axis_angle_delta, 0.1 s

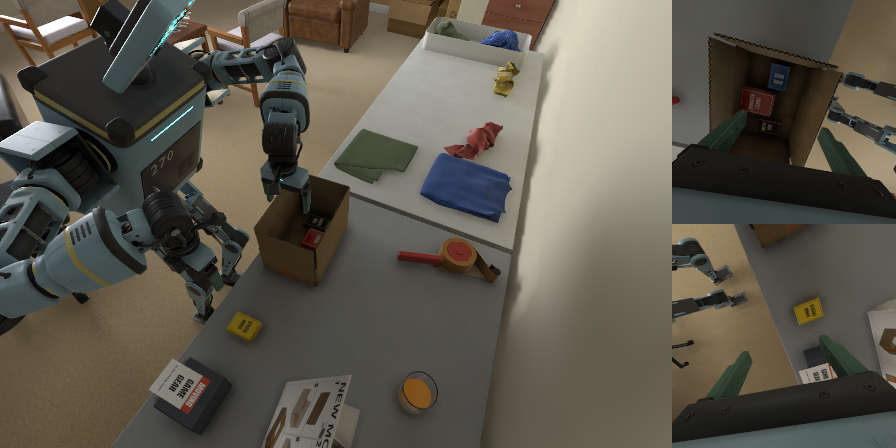R 411 -303 233, 1 1 -100, 98 -20 1, 94. L 498 -32 242, 0 0 -100, -100 1 0, 99. Base. Camera 821 -559 905, -21 59 -78, 93 36 3

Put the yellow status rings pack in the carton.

right position: 0.0 0.0 -0.1; rotation: 0.62 0.68 0.38 0.2
left position: 0.0 0.0 0.0
base: -0.2 -2.1 -0.2
